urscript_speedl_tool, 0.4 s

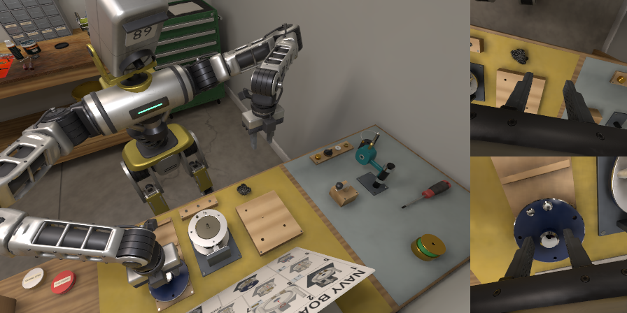R -213 649 161, 0 100 0, 90 0 43, 44. L 61 506 507, 0 100 1, 90 -1 43, 46. Base. Camera 692, -3 75 66, 100 5 0

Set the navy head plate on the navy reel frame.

speedl(in_tool([0.000, 0.000, 0.020, 0.00, 0.00, 0.00]), a=5) # right
rq_move(153) # right
speedl(in_tool([0.000, 0.000, 0.000, 0.00, 0.00, 0.00]), a=5) # left
rq_move(149) # left
set_base([0.000, 0.000, 0.000])
